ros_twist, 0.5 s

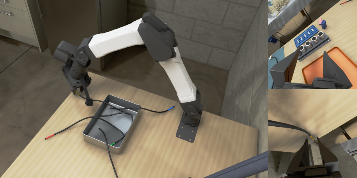R 523 -229 816, 42 -15 -89, 51 85 10, 30. L 290 314 904, 82 -17 -55, -50 -67 -55, 75. Camera 98 302 1545, 22 -65 -73, -92 -38 6

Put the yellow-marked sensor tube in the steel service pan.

right_twist: {linear: {x: -0.001, y: -0.003, z: -0.004}, angular: {x: -0.01, y: 0.01, z: 0.01}}
right_gripper: {position: 0.000}
left_twist: {linear: {x: 0.000, y: 0.000, z: 0.000}, angular: {x: 0.00, y: 0.00, z: 0.00}}
left_gripper: {position: 0.075}
